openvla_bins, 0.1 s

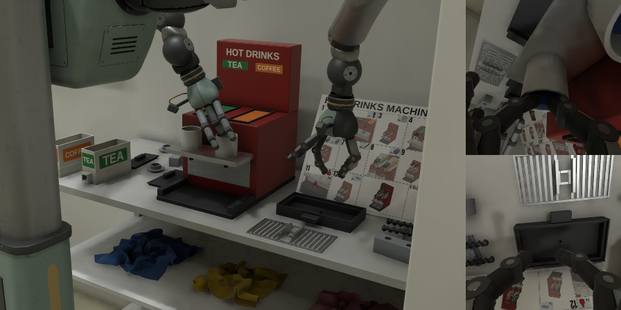R 235 34 1323, -5 95 31, -84 -21 50, 25, tips 0 -22 145, 23 103 129, 0 21 146, -23 103 129. L -21 -58 1425, 48 85 24, 3 -29 96, 7, tips 0 13 144, 23 -77 145, 0 -12 146, -23 -78 145. Base. Camera 576, 2 -95 -30

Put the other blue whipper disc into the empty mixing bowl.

128 128 128 128 128 128 50 128 128 128 128 128 128 128 128 128 128 128 128 128 128 128 128 128 128 16 128 128 128 128 128 128 128 128 128 128 128 128 128 128 128
